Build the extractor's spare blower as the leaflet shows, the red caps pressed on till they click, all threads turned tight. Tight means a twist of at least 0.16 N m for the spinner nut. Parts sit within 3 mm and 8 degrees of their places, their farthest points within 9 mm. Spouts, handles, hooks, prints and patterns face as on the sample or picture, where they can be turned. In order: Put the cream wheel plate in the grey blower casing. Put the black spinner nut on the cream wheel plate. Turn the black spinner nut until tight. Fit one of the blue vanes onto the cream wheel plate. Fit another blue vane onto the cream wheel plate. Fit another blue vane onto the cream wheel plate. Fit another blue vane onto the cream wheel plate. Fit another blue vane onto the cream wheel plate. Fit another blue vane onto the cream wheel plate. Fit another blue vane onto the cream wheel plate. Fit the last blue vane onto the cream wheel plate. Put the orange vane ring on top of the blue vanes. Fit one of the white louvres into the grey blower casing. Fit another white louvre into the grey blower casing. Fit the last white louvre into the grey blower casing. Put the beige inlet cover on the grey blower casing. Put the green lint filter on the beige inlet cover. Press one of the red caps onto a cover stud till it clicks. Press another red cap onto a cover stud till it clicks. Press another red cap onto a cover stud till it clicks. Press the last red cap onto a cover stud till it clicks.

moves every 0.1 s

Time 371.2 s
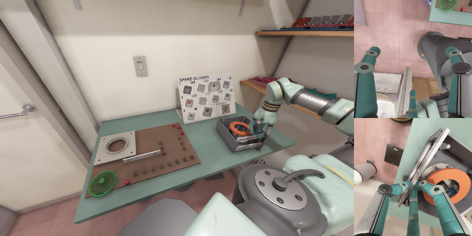C536 R603605358500600496483504598001t500488646i506504645m496504645e625549293 L401544240500600500559500581142t500582647i571459647m429459647e374516183 E458536

hold
hold
hold
R500507498
R500516499
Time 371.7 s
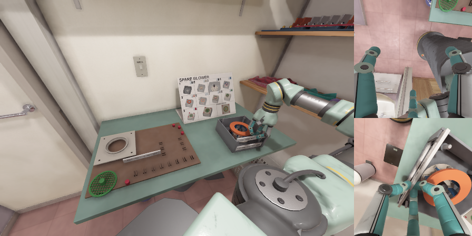C536 R603607358500600497483503598001t500488646i506504645m496504645e625549293 L401544240500600500559500581142t500582647i571459647m429459647e374516183 E458536

R500522499
R500522499
R500517498
R500512498
R500506498
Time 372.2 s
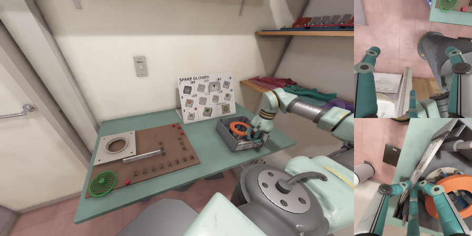C536 R603615358500600497483503598001t500488646i506504645m496504645e625552293 L401544240500600500559500581142t500582647i571459647m429459647e374516183 E458536

hold
R499499499
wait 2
R500498499t500512494i487492491m513491490
Rt500501500i499500500m501500500
Rt500499500i501501500m499501500
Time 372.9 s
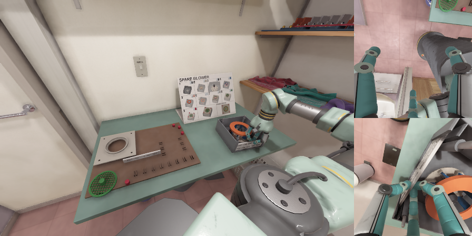C536 R603616358499600497483503598002t500487646i507505645m495505646e625553293 L401544240500600500559500581142t500582647i571459647m429459647e374516183 E458536

R500496499t500497500i502501500m498501500
R500484499t500497499i503501499m497501499
R498469498500498500500t500494500i506503500m491504500e499489501
R489454497500489500500t500494500i506503501m491504500e498484503
R477449495500479500500t500497501i506503502m492503501
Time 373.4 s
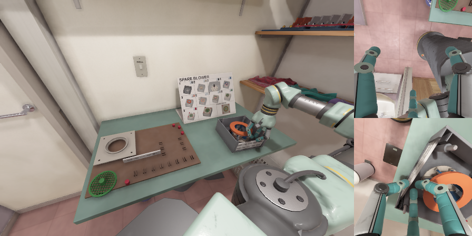C536 R602607358500600497479503598016t500481646i512508645m488508646e625549293 L401544240500600499559500581142t500582647i571459647m429459647e374516183 E458536

R461456494500469501500t500501500
R449469493500463501500t500501500
R441483492500461502500t500501500
R438494491501460501500
R437501490501460502500
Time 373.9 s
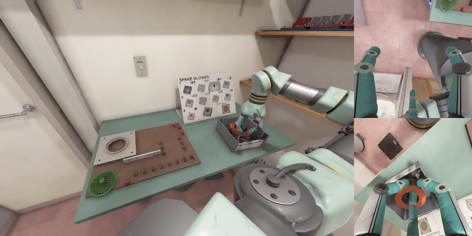C536 R580594356500600497431502572021t500481647i516509647m484509646e622544301 L401544240500600499559500581142t500582647i571459647m429459647e375516183 E458536

R436505490500460501500
R436506490500461501500e479514543
R436507490500461501500
R436506491501461502500
R437506491500460502500
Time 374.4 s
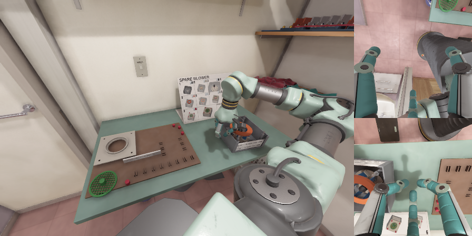C536 R554597352500600498403501524021t500481647i516509647m484509646e612549320 L401544240500600500559500581142t500582647i571459647m429459647e375516183 E458536

R437506491500460501500
R436506490500460501500
R436506490501461501500
R436507490501461501500
R437506491501461501500
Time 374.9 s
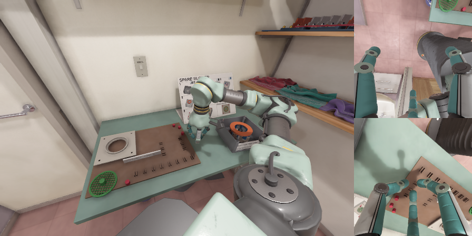C536 R523601349500600499410500457021t500481647i516509647m484509646e590558342 L401544240500600499559500581142t500582647i571459647m429459647e375516183 E458536

R437506491500460501500
R437506491500460501500
R436507490500461501500
R437507490501461501500
R437506491501461501500
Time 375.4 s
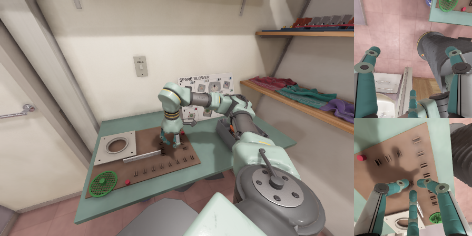C536 R494604345500600499452499412021t500481647i516509647m484509646e561563355 L402544240500600500559500581142t500582647i571459647m429459647e375516183 E458536

R437506491501460501500
R437508490501460500500
R439512491501460501500
R444517492501463501500
R459521494500470501500
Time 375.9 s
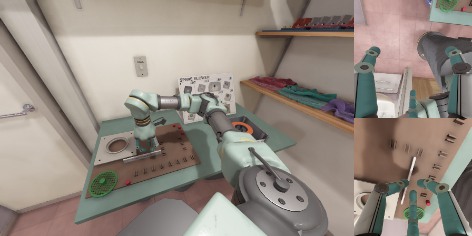C536 R466610342500600500512500401021t500481647i516509647m484509646e533562358 L402544240500600500559500581142t500582647i571459647m429459647e375516183 E458536

R475523495500480500500
R490516497500489501500
hold
R501500500
hold
